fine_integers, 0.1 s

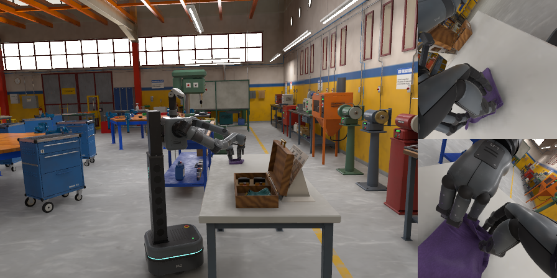R 651 89 841, 1 2 -100, 34 94 2, 24, tips 17 27 124, 25 67 125, 6 67 124, -13 40 67. L 577 131 841, 16 -6 -98, 26 97 -2, 24, tips 17 -27 124, 25 -67 124, 6 -67 125, -13 -40 67. Base. Camera -395 -2453 1429, 28 95 -15, 96 -29 -3
65115,8945,84078,5476,30866,272,2403,1671,2659,12364,2531,6673,12480,560,6750,12436,-1308,4000,6685,57717,13127,84064,3882,29453,-577,2431,1723,-2653,12356,2539,-6746,12421,560,-6724,12507,-1309,-4017,6687,0,0,0

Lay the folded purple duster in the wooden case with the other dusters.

65399,9623,84056,5479,30858,268,2412,1660,2673,12363,2556,6702,12479,560,6724,12483,-1324,4008,6650,57942,13888,83944,3879,29455,-578,2410,1714,-2676,12352,2553,-6686,12429,560,-6802,12441,-1328,-3988,6634,27,0,-3
